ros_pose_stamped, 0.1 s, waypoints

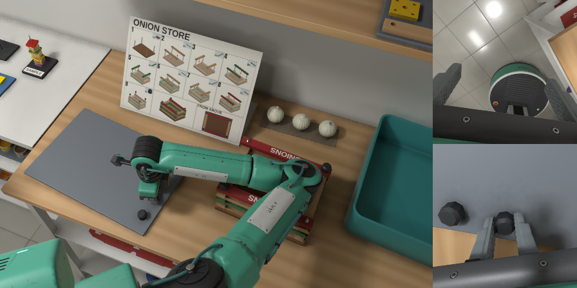R 457 -270 25, 0 1 -100, 87 -49 0, 25. L 646 251 211, 0 0 -100, 0 -100 0, 110. Base. Camera -114 -180 1060, 52 -25 -81, -40 -91 2
right_pose: {position: {x: 0.4566, y: -0.2703, z: 0.0247}, orientation: {x: -0.863, y: -0.506, z: -0.001, w: 0.003}}
right_gripper: {position: 0.0246}
left_pose: {position: {x: 0.6457, y: 0.2515, z: 0.2112}, orientation: {x: -1.000, y: 0.000, z: 0.001, w: 0.000}}
left_gripper: {position: 0.1100}
base: {forward: 0.0000, left: 0.0000, turn_left: 0.000}

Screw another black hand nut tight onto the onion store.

right_pose: {position: {x: 0.4566, y: -0.2715, z: 0.0328}, orientation: {x: -0.861, y: -0.509, z: 0.005, w: 0.001}}
right_gripper: {position: 0.0002}
left_pose: {position: {x: 0.6455, y: 0.2506, z: 0.2115}, orientation: {x: -1.000, y: 0.000, z: 0.000, w: 0.000}}
base: {forward: 0.0000, left: -0.0002, turn_left: 0.000}
